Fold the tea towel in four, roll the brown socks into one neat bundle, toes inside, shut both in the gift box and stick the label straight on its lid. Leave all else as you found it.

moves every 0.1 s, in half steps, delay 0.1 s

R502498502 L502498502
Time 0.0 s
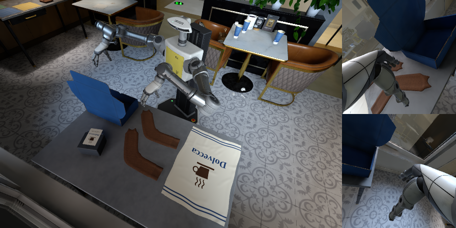C549 R378686538500600500422500437104t509490633i525612635m507613635r489613631e397667636 L477693447500600500578500563104t509510633i525388635m506387635r489387631e565666414

R502494502 L502496502
R502486500e497490496 L502486500e498490500
R502474500e497476496 L502474500e500478500
R502462502e499464496 L502462502e498464498
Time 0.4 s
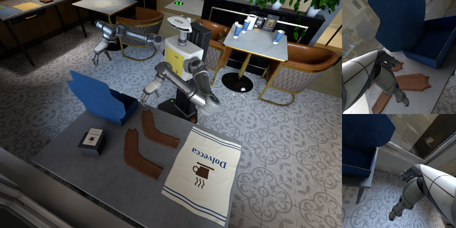C549 R378684538500600500422500437104t509490633i525612635m507613635r489613631e397666636 L476691447500600500578500563104t509510633i525388635m506387635r489387631e565665414

R502452502e499458496 L502454502e496456499
R502442502e497452494 L502444502e496452501
R502442500e497452494 L502442500e496452501
R502450500e497456494 L502448500e498454500
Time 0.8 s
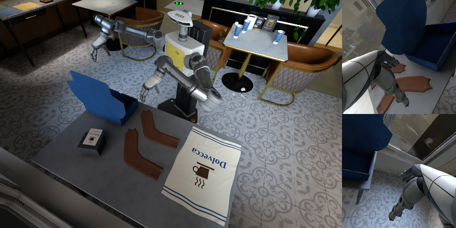C549 R378672538500600500422500437104t509490633i525612635m507613635r489613631e397653635 L477679447500600500578500563104t509510633i525388635m506387635r489387631e565652414

R502454502e497458496 L502452502e498456500
R502454502e499458496 L502454502e498460498
R502454502e499458496 L502454502e498460498
R502456502e499458496 L502458502e500460498
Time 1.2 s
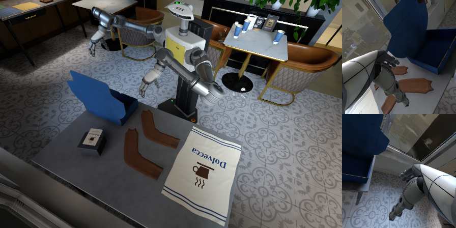C549 R378663538500600500422500437104t509490633i525612635m507613635r489613631e397644635 L477669447500600500578500563104t509510633i525388635m506387635r489387631e565643414

R502454502e499458496 L502456502e498456498
R502452502e499456496 L502452500e498454498
R502454500e499456496 L502452500e500458498
R502454500e497458496 L502456502e498460500
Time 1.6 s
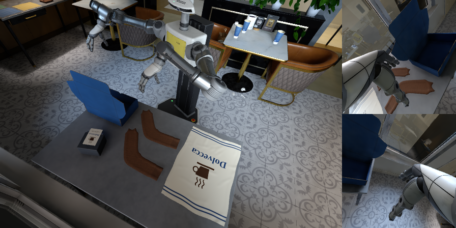C549 R378653538500600500422500437104t509490633i525612635m507613635r489613631e397634635 L477660447500600500578500563104t509510633i525388635m506387635r489387631e565633414

R502456502e497462496 L502458502e498460500
R502460502e500462498 L502458502e498462498
R502466502e500462498 L502466502e498462498
R502474502e500472498 L502476502e502474498
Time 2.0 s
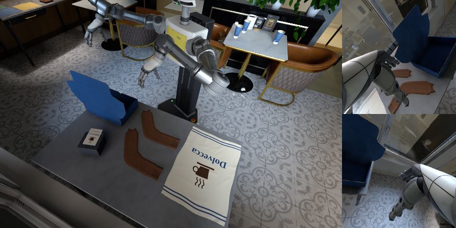C549 R378646538500600500422500437104t509490633i525612635m507613635r489613631e397627635 L477652447500600500578500563104t509510633i525388635m506387635r489387631e565626414

L502488500
hold
hold
hold
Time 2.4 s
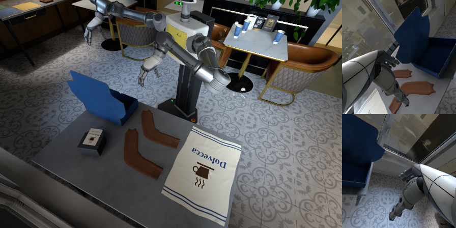C549 R378644538500600500422500437104t509490633i525612635m507613635r489613631e397624636 L476650447500600500578500563104t509510633i525388635m506387635r489387631e565623414

hold
hold
B499502500
B497506499
B496512498
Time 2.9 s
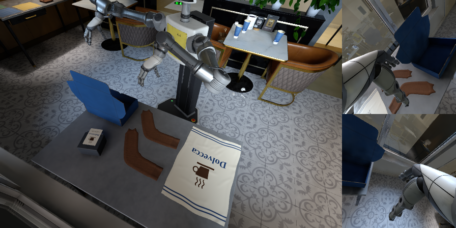C549 R379644538500600500422500437104t509490633i525612635m507613635r489613631e399624636 L477650447500600500578500563104t509510633i525388635m506387635r489387631e566623414

B494517498
B491522498
B489527497
B488532496
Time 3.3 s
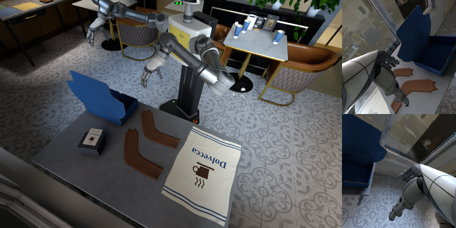C549 R386644535500600500422500438104t509490633i525612635m507613635r489613631e407624632 L483650443500600500578500562104t509510633i525388635m506387635r489387631e573623409

B486536496
B485540496
B483545495
B481549494
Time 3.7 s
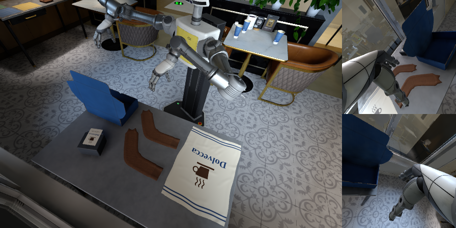C549 R400644528500600500421500439104t509490633i525612635m507613635r489613631e424624624 L497650435500600500579500561104t509510633i525388635m506387635r489387631e587623399

B480552494
B479555494
B478559494
B477562493
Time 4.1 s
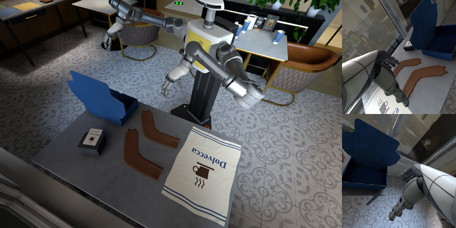C549 R421644519500600500420500440104t509490633i525612635m507613635r489613631e447624614 L515650423500600500580500560104t509510633i525388635m506387635r489387631e605623385

B476564493
B474566493
B474568492
B474569492
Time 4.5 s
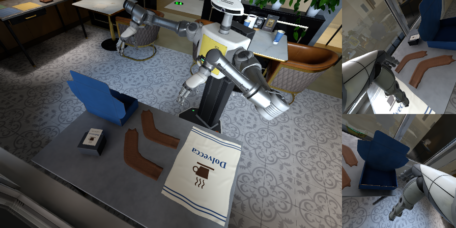C549 R442644508500600500419500441104t509490633i525612635m507613635r489613631e467624604 L535650411500600500581500559104t509510633i525388635m506387635r489387631e622623373

B473570492
B473571492
B473571492
B473571492
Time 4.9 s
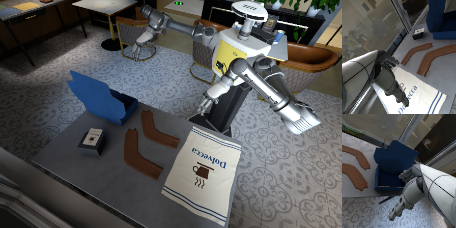C549 R472644492500600500417500444104t509490633i525612635m507613635r489613631e502624586 L562650392500600500583500556104t509510633i525388635m506387635r489387631e650623350

B473570492
B474569492
B475568493
B475566493
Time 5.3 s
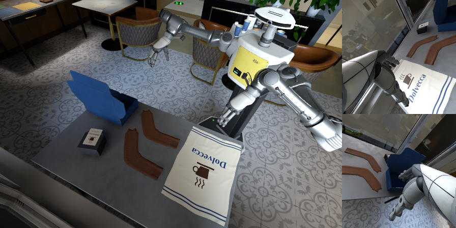C549 R498643477500600500416500446104t509490633i525612635m507613635r489613631e530624570 L586650376500600500584500554104t509510633i525388635m506387635r489387631e673623332

B476563493
B477561493
B478559493
B479555494
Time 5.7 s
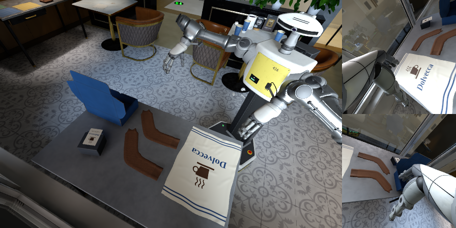C549 R521643463500600500415500447104t509490633i525612635m507613635r489613631e555624556 L606650360500600500585500553104t509510633i525388635m506387635r489387631e692623315

B480552494
B481548495
B483544495
B485540495
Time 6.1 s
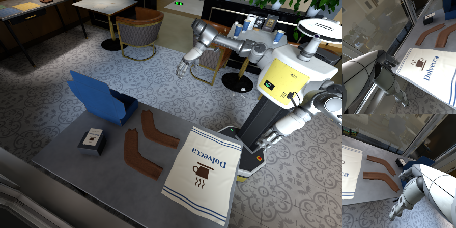C549 R539643452500600500414500449104t509490633i525612635m507613635r489613631e574624545 L623650347500600500586500551104t509510633i525388635m506387635r489387631e707623301

B487535496
B488531497
B489527497
B491522497
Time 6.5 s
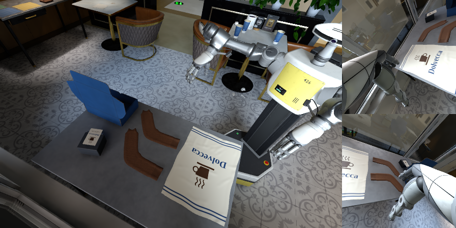C549 R551643444500600500413500450104t509490633i525612635m507613635r489613631e586624537 L634650338500600500587500550104t509510633i525388635m506387635r489387631e717623292

L503498504 B494516498
B496511499
hold
hold
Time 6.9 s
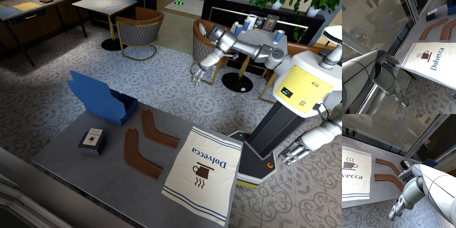C549 R557643441500600500413500450104t509490633i525612635m507613635r489613631e591624534 L639650334500600500587500550104t509510633i525388635m506387635r489387631e721623288

hold
hold
hold
hold
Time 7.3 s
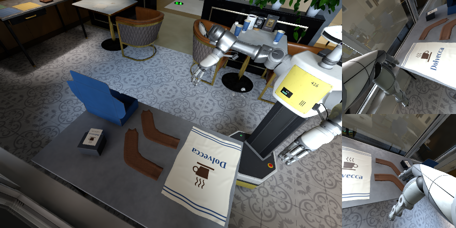C549 R556644441500600500413500450104t509490633i525612635m507613635r489613631e591624534 L638650335500600500587500550104t509510633i525388635m506387635r489387631e721623288

hold
hold
hold
R502494502t500503501i500497501m500497500r500497500 L502494502t500497501i500503501m500503500r500503500
R502490502t501507501i500493501m500493500r500493500 L502492502t501493501i500507501m500507500r500507500
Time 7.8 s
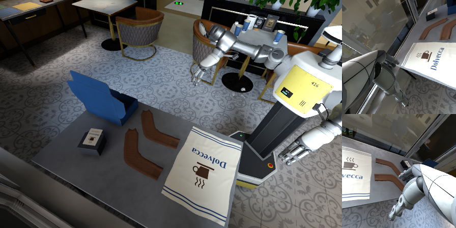C549 R556643441500600500413500450104t509490633i525612635m507613635r489613631e591624534 L639650335500600500587500550104t509510633i525388635m506387635r489387631e721623288

Rt501509500i500491500m500490500r500491500 Lt501491500i500510500m500510500r500510500
Rt502510500i500490499m500490500r500490500 L504496499t502490500i500510499m500510500r500510500
Rt502509500i500491499m500490500r500490500 Lt502491499i500509499m500510500r500510500
R504498499t502510500i500491500m500490500r500489500 Lt502491500i500509500m500510500r500510500
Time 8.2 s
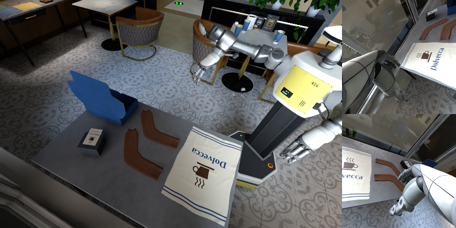C549 R556642441500600500413500450085t510500634i525601635m506602635r489603631e591623534 L639649335500600500587500550085t510500634i525399635m506398635r489398631e720622288

Rt502510500i500491500m500489500r500489500 Lt502490500i500509500m500511500r500510500
Rt502510500i500490500m500489500r500490500 Lt502490500i500510500m500511500r500510500
Rt502510500i500489500m500489500r500490500 Lt502489500i500510500m500511500r500511500
R504496501t500503500i500497500m500499500r500495500 L504498501t500494500i500504500m500502500r500506500
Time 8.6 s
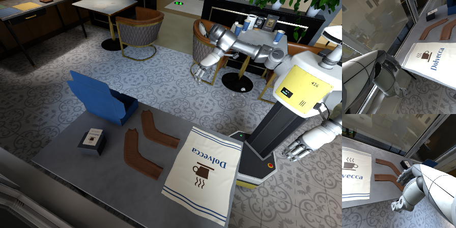C549 R556642441500600500413500450056t513515634i525587635m506586635r489587631e591623534 L639649335500600500587500550056t513485634i525413635m506414635r489413631e721622288

Rt501513498i500492499m500497499r500496500 Lt500502500m500501500r500501500
Rt500499500i500498500m500498500 Lt500501500i500502500m500502500r500501500
Rt500501500 Lt500499500i500501500m500501500
Rt500507499i500496500m500497500 Lt501485498i500507499m500503499
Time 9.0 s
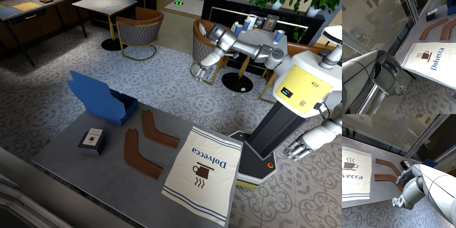C549 R557642441500600500413500450042t514523633i525580635m506583635r489582631e591623534 L639649335500600500587500550051t513484634i525416635m506417635r489417631e721622288

Rt500500501i500501500m500499500 Lt500499500i500501500m500501500
Ri500501500 L502498502t500498500i500501500m500501500
L499500506502500502500t499504501i500498501
Rt500499500 L492502513509500505500
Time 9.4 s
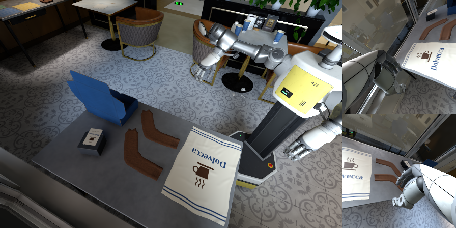C549 R557642441500600500413500450043t514521635i525581635m506581635r489582631e591623534 L639649335500600500587500550043t514478634i525420635m506419635r489418631e720622288

L485506520516498510500
L478508529522498513500t500501500e496518501
L473508538530496516500e496522501
L468508545539496517500e500532498
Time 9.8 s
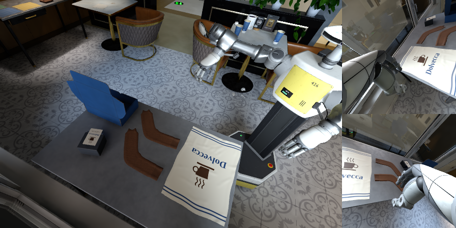C549 R557642441500600500413500450044t514521634i525581635m506581635r489582631e591623534 L635650339494599510586500550045t514479634i525419636m506419635r489418631e720625288

L465506553545494520500e498538500
L462500560554492523500e498544502
L460492564562490524500e500554502
L460484564570488523500e503554504
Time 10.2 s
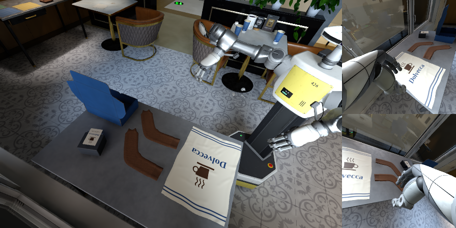C549 R557642441500600500413500450044t514521634i525581635m506581635r489582631e591623534 L627651352480589540584494553045t514480634i525419636m506419635r489418631e719632288

L462474562578488522500e505562505
L463464556588486522500e507568509
L468452545596484521500e512574511
L474440528603484518500e514578514
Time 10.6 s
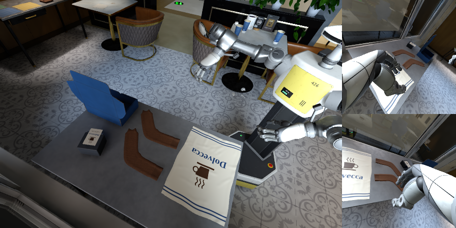C549 R557642441500600500413500450044t514521634i525581635m506581635r489582631e591623534 L616643368462543582581474552045t514480634i525419636m506419635r489418631e720647290

L479434509609486517500e519580518
L486430484615486516500e521582521
L496430460621488515500e524586527
L506436441625492515500e523590533
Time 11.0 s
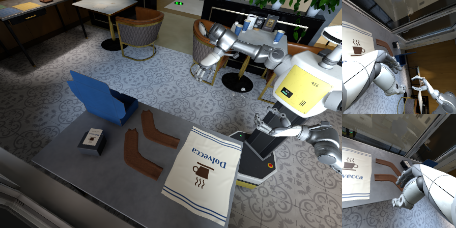C549 R557642441500600500413500450044t514521634i525581635m506581635r489582631e591623534 L611628369453479585581451533045t514480634i525419636m506419635r489418631e723659293

L512446428632498518500e514596542
L516462423636506520500e499600551
L515484417640510521500e484604563
L514510413645512524500e476606574
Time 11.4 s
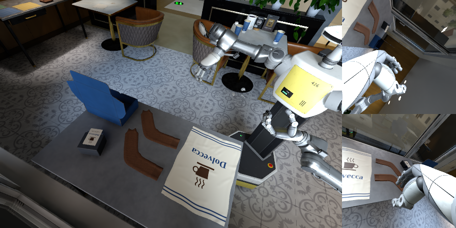C549 R557642441500600500413500450044t514521634i525581635m506581635r489582631e591623534 L613613350460411520587456477045t514480634i525419636m506419635r489418631e726683304

L513546405645510524500e475602582
L515582403643508525500e476596588
L509614406645506526500e474584588
L494640412651506526500e465564580
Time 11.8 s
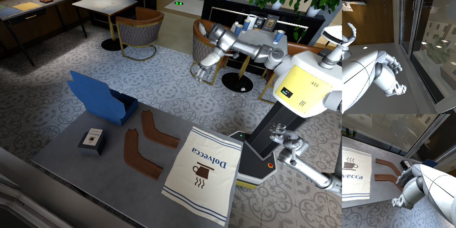C549 R557642441500600500413500450044t514521634i525581635m506581635r489582631e591623534 L616626326472432432586513451045t514480634i525419636m506419635r489418631e722702320

L469652425650508522500e455538557
L450644448638510517500e450512529
L444626471623508515500e449496511
L447616493613504511500e450488505
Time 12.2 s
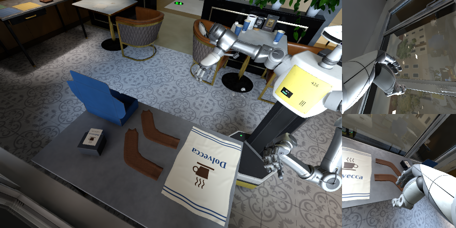C549 R556642441500600500413500450044t514521634i525581635m506581635r489582631e591623534 L608660310470519407578561488045t514480634i525419636m506419635r489418631e713706328

L455608510604498508500e454486502
L463600525593492503500e456484500
L472592534587488498500e458484500
L479580541576486494500e462484499
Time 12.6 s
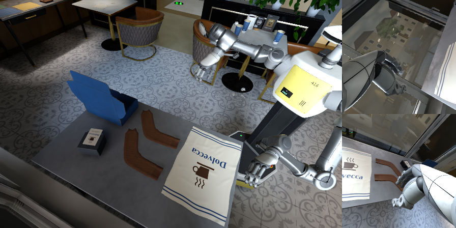C549 R557642441500600500413500450044t514521634i525581635m506581635r489582631e591623534 L599686314470575442574557535045t514480634i525419636m506419635r489418631e705703328

L488570544567484491500e465484499
L494558543557484490500e470486500
L500548542549484489500e472488500
L504540540541484488500e476488499
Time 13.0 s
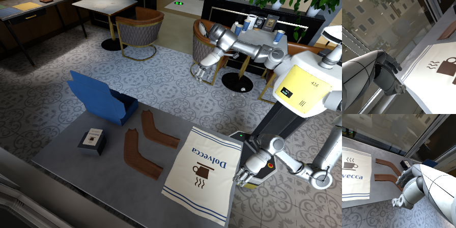C549 R556642441500600500413500450044t514521634i525581635m506581635r489582631e591623534 L596700324479595476572531562045t514480634i525419636m506419635r489418631e700701328

L505532536535486487500e478488501
L506524527527490488500e482490500
L507516521519492491500e486494500
L506510515513494494500e488494500
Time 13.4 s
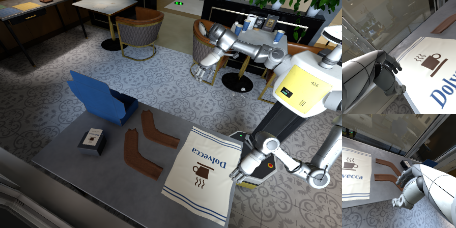C549 R556642441500600500413500450044t514521634i525581635m506581635r489582631e591623534 L597709333490599501566506575045t514480634i525419636m506419635r489418631e696699328

L503504510510496497500e492494501
hold
hold
hold
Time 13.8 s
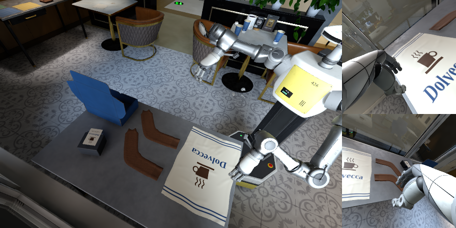C549 R556642441500600500413500450044t514521634i525581635m506581635r489582631e591623534 L598710335492599507564500577045t514480634i525419636m506419635r489418631e695698328

hold
hold
hold
L504498497
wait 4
R505502493498502498500
R508508485491504491500
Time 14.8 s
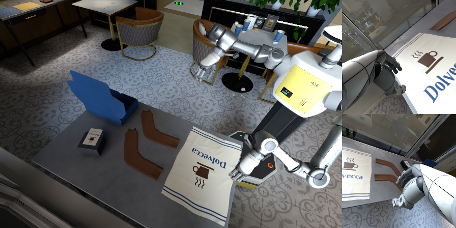C549 R557642441500600500413500450044t514521634i525581635m506581635r489582631e591623534 L598710335492599507564500577045t514480634i525419636m506419635r489418631e695698328

R510514472484506484500
R515518462477510477500e495520491
R519524451469514468500e495528491 Le496498501
R520526443462518459500e492542487
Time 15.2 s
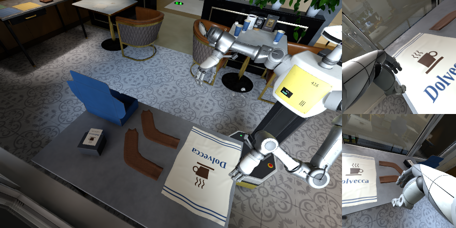C549 R559646434514598486411506455044t514521634i525581635m506581635r489582631e589628532 L598710335492599507564500577045t514480634i525419636m506419635r489418631e695699328

R521526434455524450500e494548487 Le500494500
R518526429451532440500e496558486
R514520425448540429500e498558486
R504520427446546419500e500570482
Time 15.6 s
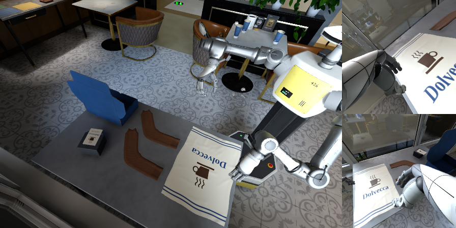C549 R564651418543576450410530468044t514521634i525581635m506581635r489582631e589638529 L598710335492599507564500577045t514480634i525419636m506419635r489418631e695698328

R490512425442552405500e503580481
R479492418435554392500e504584471
R471462409428550387500e502582459
R459434409424544389500e498574444
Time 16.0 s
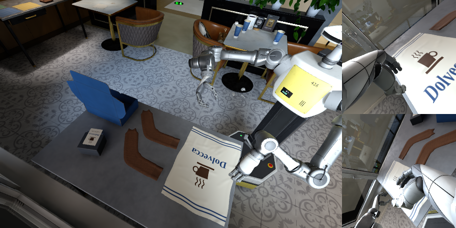C549 R561648399548508413439575473044t514521634i525581635m506581635r489582631e589654523 L598710335492599507564500577045t514480634i525419636m506419635r489418631e695698328

R438428416424544387500e499570434
R410454432429546381500e502570427
R384500449438548371500e508572424
R373552459445550366500e511568420
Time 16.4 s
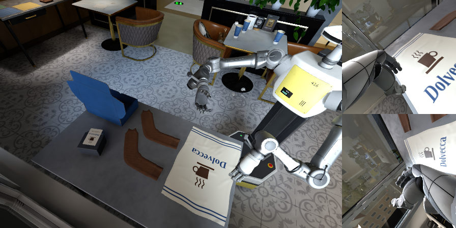C549 R542634383494440420496580440044t514521634i525581635m506581635r489582631e589668509 L598710335492599507564500577045t514480634i525419636m506419635r489418631e695698328

R383590456453552365500
R415612441466548373500e509544402
R453628424480544382500e506526394
R496642410495538388500e503510391 L504498499500500500500
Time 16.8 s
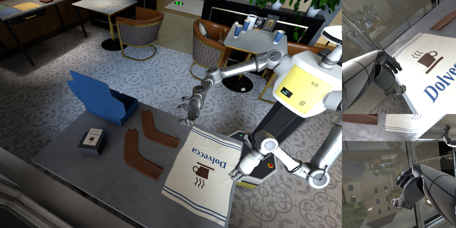C549 R518650376426456450530546416044t514521634i525581635m506581635r489582631e591676495 L598710335492599507564500577045t514480634i525419636m506419635r489418631e695698328

R527628405501530393500e501492389
R545586405500522401500
R554534408497518407500
R564500408496514412500
